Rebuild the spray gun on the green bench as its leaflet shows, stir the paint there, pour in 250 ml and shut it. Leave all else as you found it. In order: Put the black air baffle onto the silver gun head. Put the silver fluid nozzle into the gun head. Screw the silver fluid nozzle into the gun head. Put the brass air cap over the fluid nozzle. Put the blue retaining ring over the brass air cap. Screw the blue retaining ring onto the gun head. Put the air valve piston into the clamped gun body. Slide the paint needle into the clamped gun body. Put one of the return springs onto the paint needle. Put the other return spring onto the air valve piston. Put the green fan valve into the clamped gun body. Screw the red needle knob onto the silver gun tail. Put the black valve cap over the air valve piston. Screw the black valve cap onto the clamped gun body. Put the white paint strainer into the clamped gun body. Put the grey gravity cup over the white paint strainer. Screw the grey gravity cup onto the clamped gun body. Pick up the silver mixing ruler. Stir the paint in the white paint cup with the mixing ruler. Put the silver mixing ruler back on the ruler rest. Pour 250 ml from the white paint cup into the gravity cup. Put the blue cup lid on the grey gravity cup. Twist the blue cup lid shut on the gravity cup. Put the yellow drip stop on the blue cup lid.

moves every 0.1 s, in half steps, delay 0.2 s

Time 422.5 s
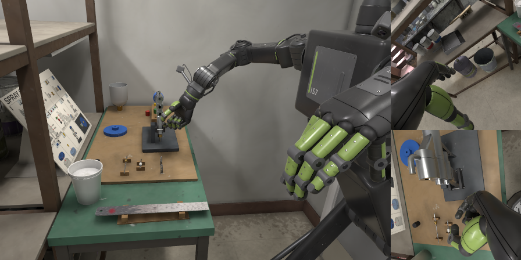C523 R469597490430546446502577563004t518533607i518561608m506544574r490540566l479539559e546543557 L541546329500600500598500517096t515512623i521394624m504394625r487393622l472396602e637511312

R486504493533446505500e487488494
R486504493535446506500
R487504491535446506500
R487506489535446506500
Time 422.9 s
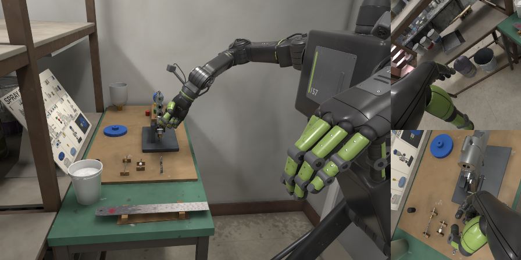C523 R467599488452559435471559575004t518533607i518561608m506543575r490540566l479539559e544541557 L541546329500600500598500517096t515512623i521394624m504394625r487393622l472396602e637511312

R483506489534446508500
R484508488534446508500
R482508487535446506500
R482508487537448507500
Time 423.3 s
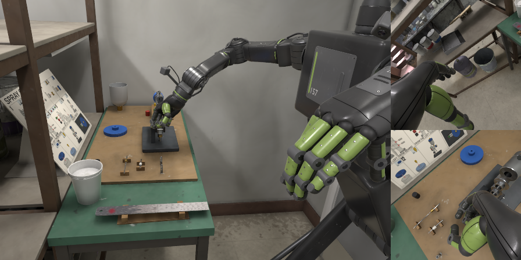C523 R464601485475574438438537569004t518533607i518561608m506543575r490540566l479539559e541540555 L541546329500600500598500517096t515512623i521394624m504394625r487393622l472396602e637511312

R481510484536448509500
R480512481536446509500
R479514483536446509500
R478514482535448511500e468492471
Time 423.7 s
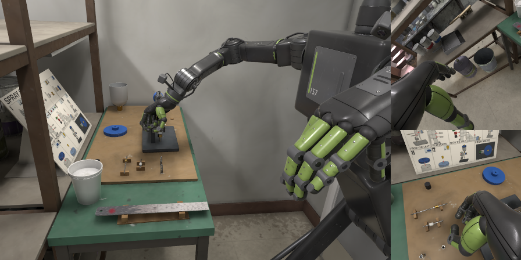C523 R461604482492588453413517547004t518533607i518561608m506543575r490540566l479539559e536540551 L541546329500600500598500517096t515512623i521394624m504394625r487393622l472396602e637511312

R478516482533450510500
R478518480533452510500
R482520482530458508500
R485518486523466507500
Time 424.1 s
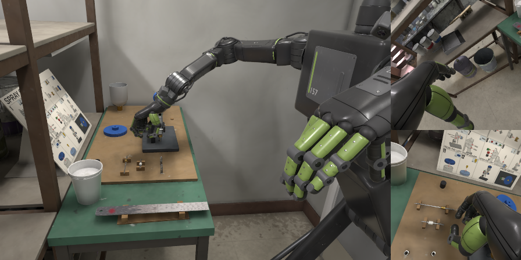C523 R456608480500596473402505517004t518533607i518561608m506543575r490540566l479539559e529539545 L541546329500600500598500517096t515512623i521394624m504394625r487393622l472396602e637511312

R493520492515478505500
R497520496509486504500
R500514500
R502504501502498501500
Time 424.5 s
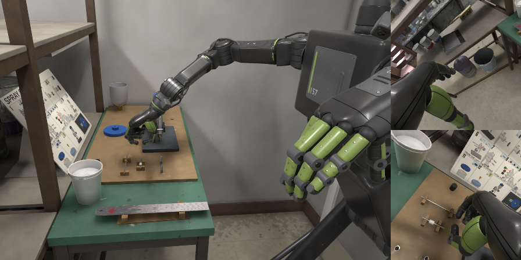C523 R453612477500600491400499492004t518533607i518561608m506543575r490540566l479539559e525539539 L541546329500600500598500517096t515512623i521394624m504394625r487393622l472396602e637511312

R502498501500500500500
hold
hold
R501510503500502500500
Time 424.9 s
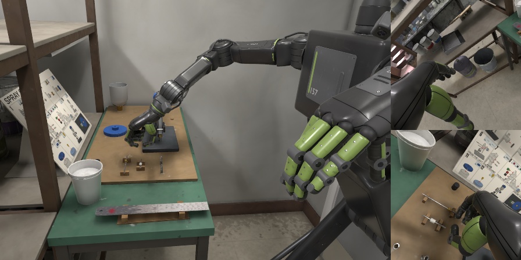C523 R453615477499600493401499489004t518533607i518561608m506543575r490540566l479539559e524540538 L541546329500600500598500517096t515512623i521394624m504394625r487393622l472396602e637511312

R501524503501502498500
R502534501501502498500
R503538499501502498500
R503536499
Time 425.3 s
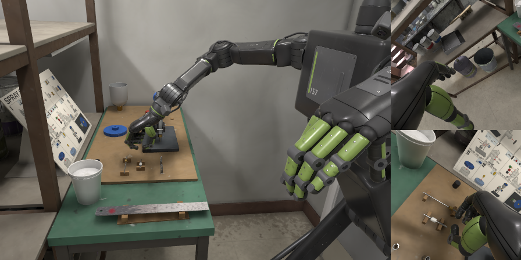C523 R453618477500600493401500490004t518533607i518561608m506543575r490540566l479539559e524541538 L541546329500600500598500517096t515512623i521394624m504394625r487393622l472396602e637511312

R503530499
R502522501
R502516501
R502508501
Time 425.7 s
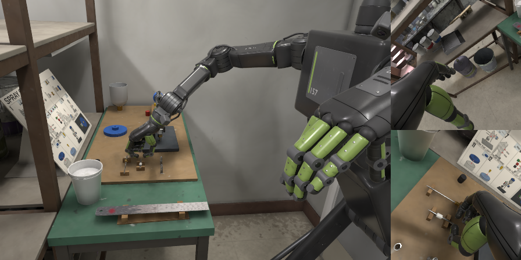C523 R453626476501600494400500491004t518533607i518561608m506543575r490540566l479539559e523545535 L541546329500600500598500517096t515512623i521394624m504394625r487393622l472396602e637511312

hold
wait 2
Rt500505500i501495500
hold
Ri501495500
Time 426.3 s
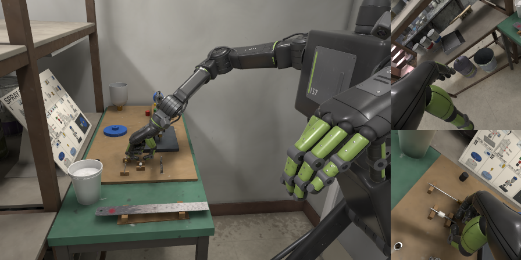C523 R453627476501600494400500491004t518533607i518561608m506543575r490540566l479539559e523547535 L541546329500600500598500517096t515512623i521394624m504394625r487393622l472396602e637511312

Ri500495500
Ri500495500
Rt500501500i500496500
Rt500503500i500500499
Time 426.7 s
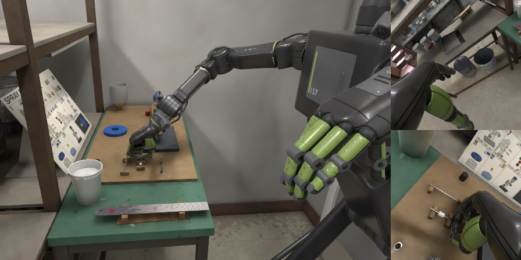C523 R453627476501600494400500491000t518538607i519555608m506543574r490540566l479539559e523547535 L541546329500600500598500517096t515512623i521394624m504394625r487393622l472396602e637511312

Rt500504500
Rt500500499i500498499
Rt500502497i501494497m500500498r500501499l500500499
Rt501505496i502491495m500500497r500500497l500500497
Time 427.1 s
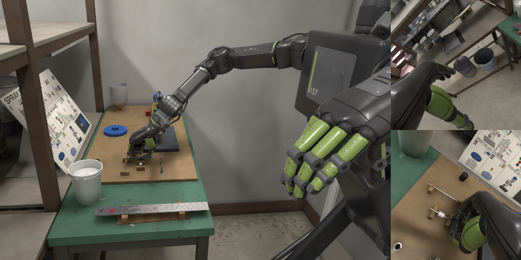C523 R453627476501600494400500491000t518540607i519554608m506543574r490540566l479539559e523547535 L541546329500600501598500517096t515512623i521394624m504394625r487393622l472396602e637511312

Rt501507496i502491495m500500497l501500497
Rm500500497r500500497
Rm500500497r500500497l501501498
Rm500500497l500500498
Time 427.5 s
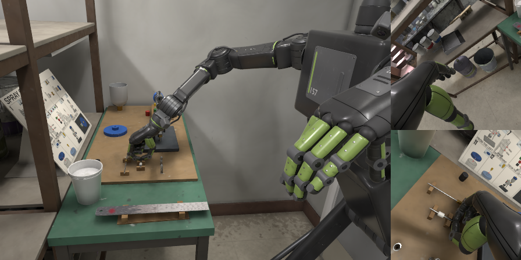C523 R453627477501600494400500491000t518539606i520553608m506543572r490540564l479539557e523547535 L541546329500600500598500517096t515512623i521394624m504394625r487393622l472396602e637511312

Rm500500497r500500497l500500498
Rm500500497l500500498
Rm500500497r499500497l500501498
hold
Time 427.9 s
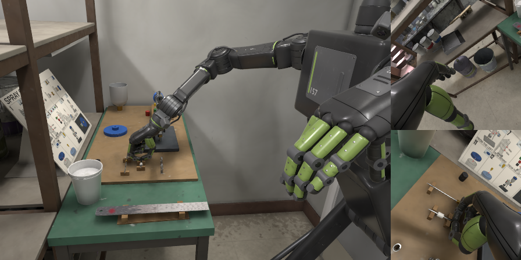C523 R453627477501600494400500491000t518539606i521553608m506543568r491540560l479539555e523547535 L541546329500600500598500517096t515512623i521394624m504394625r487393622l472396602e637511312

Rm500501497r500501498l500501498
hold
hold
Rm500501499r499501499l500501499
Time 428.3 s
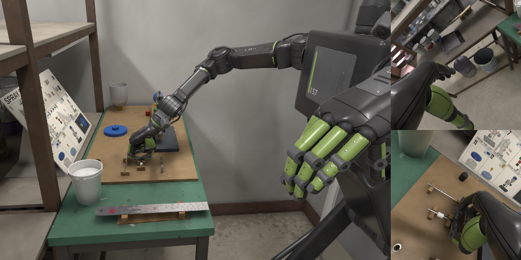C523 R453627477501600494400500491000t518539606i521553608m506544564r490540557l479541552e523547535 L541546329500600500598500517096t515512623i521394624m504394625r487393622l472396602e637511312

hold
hold
Rt501507496r500502499
hold
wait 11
